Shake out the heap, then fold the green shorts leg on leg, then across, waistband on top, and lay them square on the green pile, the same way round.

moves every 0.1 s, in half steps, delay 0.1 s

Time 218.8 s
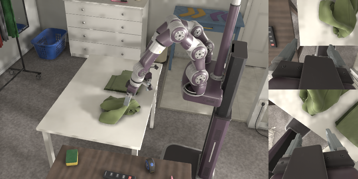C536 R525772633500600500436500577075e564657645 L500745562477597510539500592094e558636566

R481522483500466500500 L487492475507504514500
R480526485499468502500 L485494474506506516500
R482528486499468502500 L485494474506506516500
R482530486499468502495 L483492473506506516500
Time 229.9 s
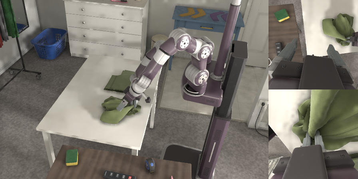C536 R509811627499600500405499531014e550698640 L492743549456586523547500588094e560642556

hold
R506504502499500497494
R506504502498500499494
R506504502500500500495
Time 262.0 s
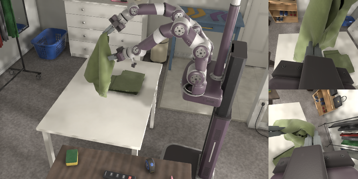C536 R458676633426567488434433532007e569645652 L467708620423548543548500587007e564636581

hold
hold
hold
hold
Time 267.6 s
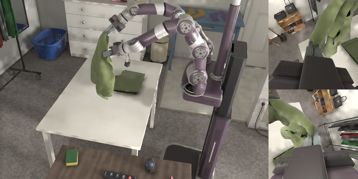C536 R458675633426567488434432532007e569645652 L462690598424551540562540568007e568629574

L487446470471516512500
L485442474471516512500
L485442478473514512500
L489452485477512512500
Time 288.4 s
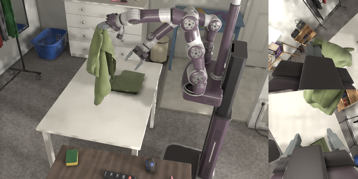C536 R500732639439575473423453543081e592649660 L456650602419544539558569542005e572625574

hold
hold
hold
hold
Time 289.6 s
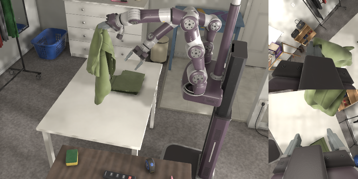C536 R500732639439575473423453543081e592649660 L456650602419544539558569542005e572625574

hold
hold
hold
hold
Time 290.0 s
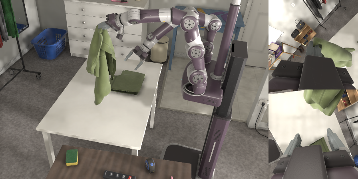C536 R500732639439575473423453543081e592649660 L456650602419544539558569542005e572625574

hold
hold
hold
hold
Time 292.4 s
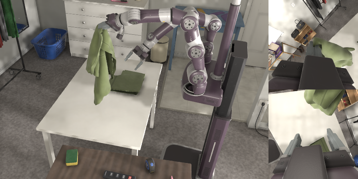C536 R500732639439575473423453543081e592649660 L456650602419544539558569542005e572625574

hold
hold
hold
hold
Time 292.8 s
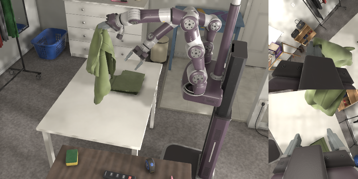C536 R500732639439575473423453543081e592649660 L456650602419544539558569542005e572625574

hold
hold
hold
hold
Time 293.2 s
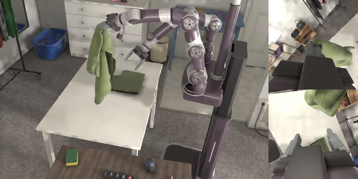C536 R500732639439575473423453543081e592649660 L456650602419544539558569542005e572625574

hold
hold
hold
hold
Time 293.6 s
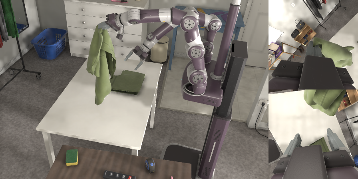C536 R500732639439575473423453543081e592649660 L456650602419544539558569542005e572625574

hold
hold
hold
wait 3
R501500498497506501500 L504496500502496501500
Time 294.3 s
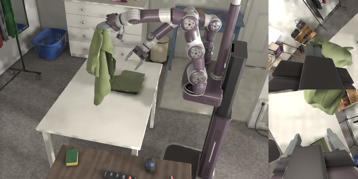C536 R500732639439575473423453543081e592649660 L456650602419544539558569542005e572625574

R500502496495512502497 L504496500502494501500
R498504488493516501500 L505496498500490500500
R496504485490522502500 L504494495500486500500
R494508484490524502500 L505496493500484500500
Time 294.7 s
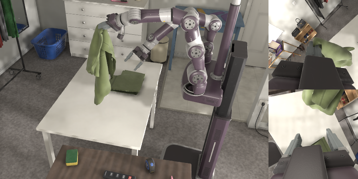C536 R499733638437573475427454550078e592650659 L456650601418544536557569545005e573624575

R494506484489526504497 L504496495502482501500
R496506485489524504500 L504496495502482501500
R496506485489524504500 L506494496502484501500
R494506482486518507500 L506496496500484500500
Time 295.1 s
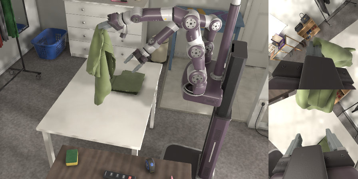C536 R497735635431570482438457566075e592652656 L456650600414544526551569552005e575624575

R493504482485512511500 L506496496499484502500
R498500490490506509500
R502498496 L504494500
R503496499499500502500
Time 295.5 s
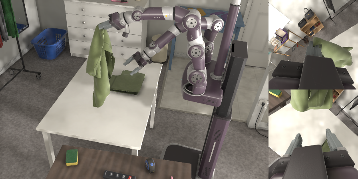C536 R496736632426565483448460575075e595660655 L456649599412544518546569556005e576624576

hold
hold
hold
Re496494500
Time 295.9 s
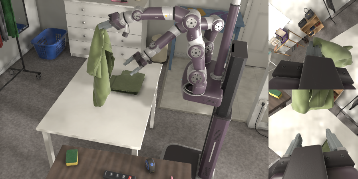C536 R496736631426565483448460575075e596660655 L456649599412544518546569556005e576624576

Re494492499
Re498500499
Re500502500
Re497500501
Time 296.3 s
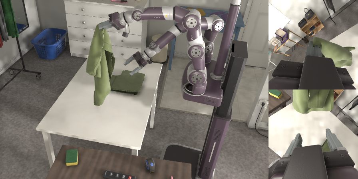C536 R496736631426565483448460575075e595660655 L456649599412544518546569556005e576624576

Re498500499 L504496502
Re498500499
R503500499498500499497e500502500 L504496502502498501500
R499500493493502506500e441432486 L504498500502494501500e502500501
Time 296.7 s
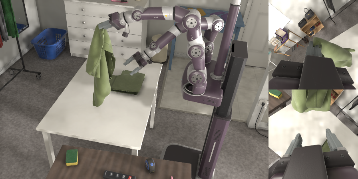C536 R496736631426565483448460575075e595660655 L456649599412544518546569556005e576624576

R495502487486504512500 L505496498500488500500
R492496464473502521500 L504496495500486500500
R493500445466498524500 L502496494502484501500
R495502461472500520500 L505496493501484503500
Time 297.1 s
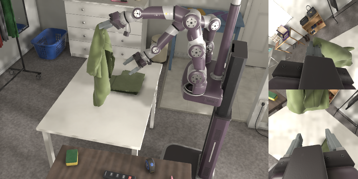C536 R494736632421559484454461580072e589654653 L456649599411544512542569559005e576624577

R493500482479506519496 L507494494499482502500
R493500482480506517500 L508494497500482500500
R492502483481508518500 L504494495502484501500
R491502485481508518500 L502496496501484503500
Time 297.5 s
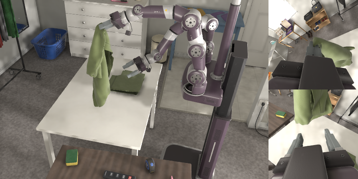C536 R492737625414544476461470587068e585658651 L457649598410544501535569564005e576624578

R494504484481508518500 L502496494499484502500
R494502484481508518500 L504494495500484500500
R495502487481508518496 L506494496502484501500
R497502488481510518500 L506494496501484503500
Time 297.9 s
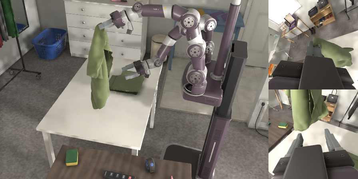C536 R490738621407530477470478593068e582665648 L457649597411544491527569567005e575624580

R497504488483510519500 L506496496499484502500
R497504488483510519500 L505496493500484500500
R497504488483508519497 L504496495500484500500
R494504489481510518500 L504494495499484502500
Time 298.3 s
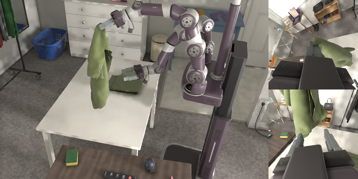C536 R488739618403515481479487597064e580673644 L457649595412544481519569570005e573625581

R496504489481510518500 L506492496501484503500
R499502491484508517500 L505496498501488503500
R501502494488506512500 L505496498500490500500
R501500498492504508500 L505496498500494500500
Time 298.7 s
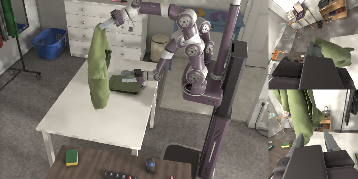C536 R487741616401500487487497599061e577681639 L457648594414543472511569572005e571626583

R503498499
hold
hold
hold
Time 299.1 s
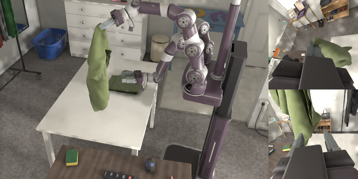C536 R487741615401496488488500599061e577684638 L457648594415544470510569572005e570626584

hold
hold
hold
hold
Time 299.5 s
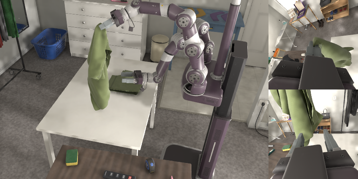C536 R487741615401497488488500599061e577684638 L457648594415544470510569572005e570626584

hold
hold
hold
hold
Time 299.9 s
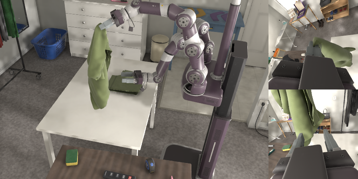C536 R487741615401497488488500599061e577684638 L457648594415544470510569572005e570626584

hold
hold
hold
hold
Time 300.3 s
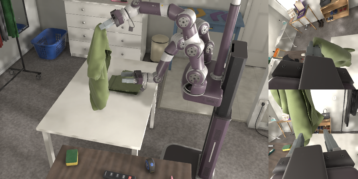C536 R487741615401497488488500599061e577684638 L457648594415544470510569572005e570626584

hold
hold
hold
hold
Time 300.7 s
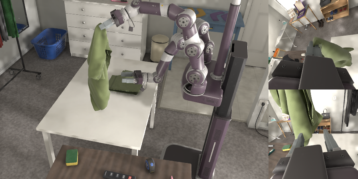C536 R487741615401497488488500599061e577684638 L457648594415544470510569572005e570626584

hold
hold
hold
hold
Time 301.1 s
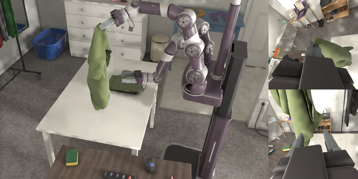C536 R487741615401497488488500599061e577684638 L457648594415544470510569572005e570626584

hold
hold
hold
hold
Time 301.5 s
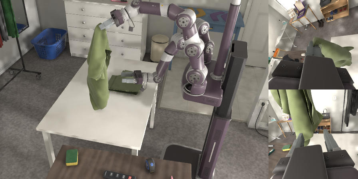C536 R487741615401497488488500599061e577684638 L457648594415544470510569572005e570626584

hold
hold
hold
hold
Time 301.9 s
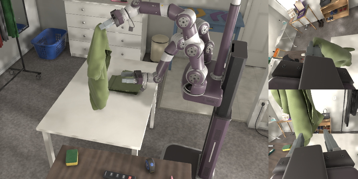C536 R487741615401497488488500599061e577684638 L457648594415544470510569572005e570626584

hold
hold
hold
hold
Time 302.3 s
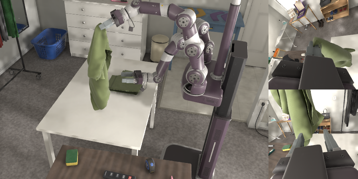C536 R487741615401497488488500599061e577684638 L457648594415544470510569572005e570626584

hold
hold
hold
hold
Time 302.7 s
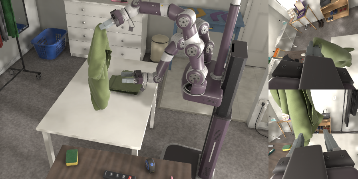C536 R487741615401497488488500599061e577684638 L457648594415544470510569572005e570626584

hold
hold
hold
hold
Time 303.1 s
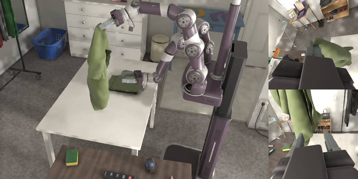C536 R487741615401497488488500599061e577684638 L457648594415544470510569572005e570626584

hold
hold
hold
hold
hold
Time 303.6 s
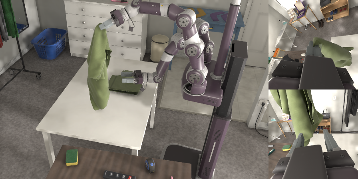C536 R487741615401497488488500599061e577684638 L457648594415544470510569572005e570626584

hold
hold
hold
hold
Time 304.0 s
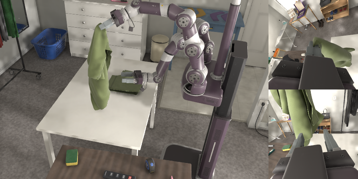C536 R487741615401497488488500599061e577684638 L457648594415544470510569572005e570626584

hold
hold
hold
hold
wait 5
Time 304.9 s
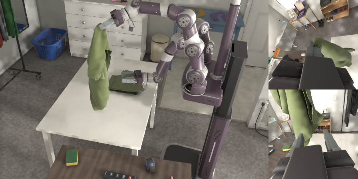C536 R487741615401497488488500599061e577684638 L457648594415544470510569572005e570626584

hold
hold
hold
hold
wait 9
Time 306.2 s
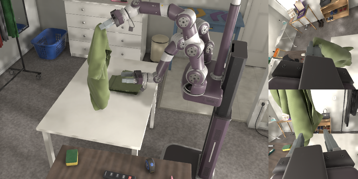C536 R487741615401497488488500599061e577684638 L457648594415544470510569572005e570626584

hold
hold
hold
hold
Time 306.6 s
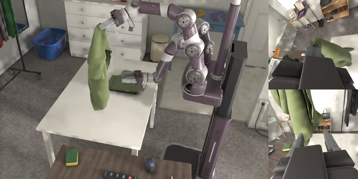C536 R487741615401497488488500599061e577684638 L457648594415544470510569572005e570626584

hold
hold
hold
hold
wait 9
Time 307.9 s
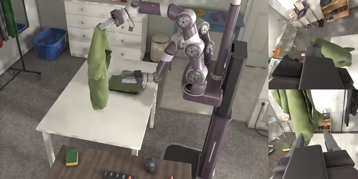C536 R487741615401497488488500599061e577684638 L457648594415544470510569572005e570626584

hold
hold
hold
hold
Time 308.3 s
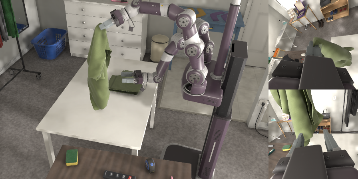C536 R487741615401497488488500599061e577684638 L457648594415544470510569572005e570626584

hold
hold
hold
hold
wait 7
